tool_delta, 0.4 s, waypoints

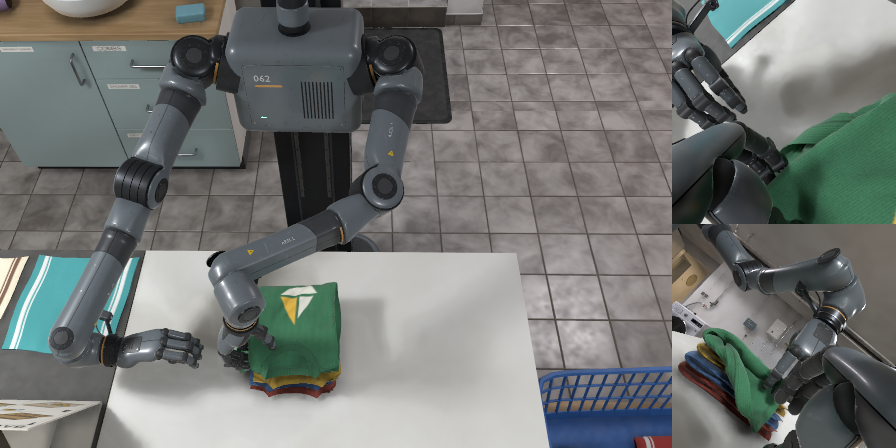R -343 1217 591, 70 71 -1, 71 -70 -1, 40, tips 17 19 124, 26 75 125, 6 75 125, -15 75 121. L -193 1193 592, 49 87 -2, 87 -49 -2, 40, tips 17 -19 123, 26 -75 125, 6 -75 125, -15 -75 121. Base. Camera 1284, -2 80 60, 100 3 0

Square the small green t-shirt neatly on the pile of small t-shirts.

R500500500500500500501t500500500i500500500m500501499r500500500 L500503502500500500496t500497500i500503500m500503500r500502500 B500500500
